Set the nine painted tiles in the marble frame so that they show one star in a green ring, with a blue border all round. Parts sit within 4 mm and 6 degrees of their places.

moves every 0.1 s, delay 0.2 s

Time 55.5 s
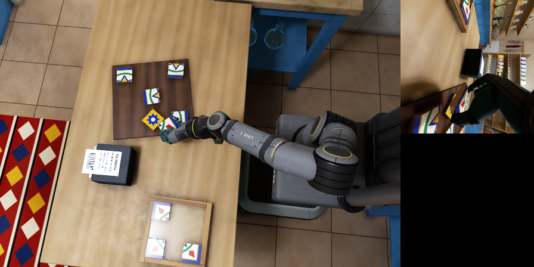C575 R476740321459574554420500440034t513507604i513570605m505537553e568662279

R521500440499478500500e529492500
R521501440500478500500
R521502440500478500500
R521503440500479500500
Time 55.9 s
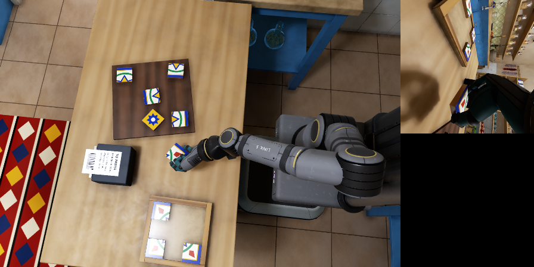C575 R483740299447574541439499421034t513507604i513570605m505537553e580658278

R520503441500479500500
R520505442500479500500e512500496
R519506445499479500500e509503494
R517508451499481500500e505505491
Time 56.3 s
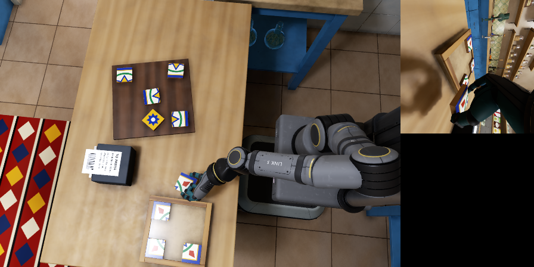C575 R490741279439574528459500409034t513507604i513570605m505537553e588657278

R514509460500485499500e503506491
R509509472500490499500e500506491
R505509484500494500500
R502506493499497500500
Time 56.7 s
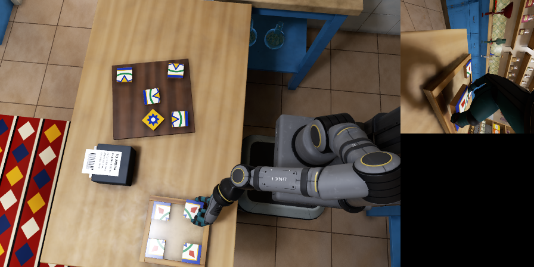C575 R496744259434574512483500401034t513507604i513570605m505537553e590659275

hold
hold
hold
hold
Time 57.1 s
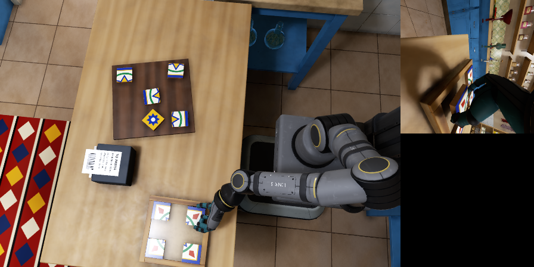C575 R497747255433574509487500401034t513507604i513570605m505537553e590660272

hold
R499499502
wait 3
R500500501
R500502501501499502500
R501504501501499503500
R501506501
R501506502
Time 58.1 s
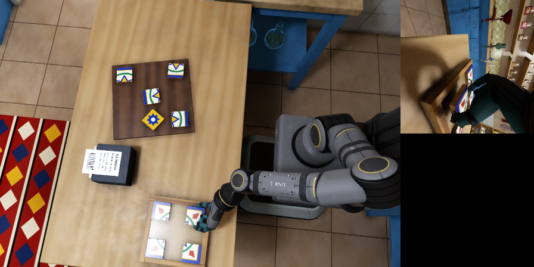C575 R497747256433574509487499401034t513507604i513570605m505537553e590661272

R500506502
R500506502
R500505502
R502503503
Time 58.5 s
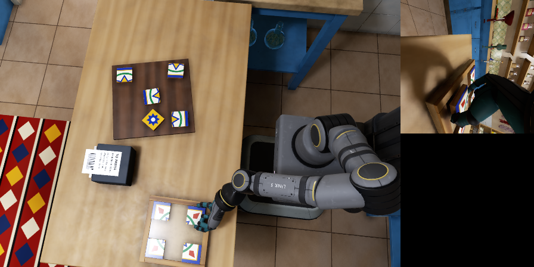C575 R497749256431572509487500401034t513507604i513570605m505537553e590663270

R503501503
R503500503
hold
hold
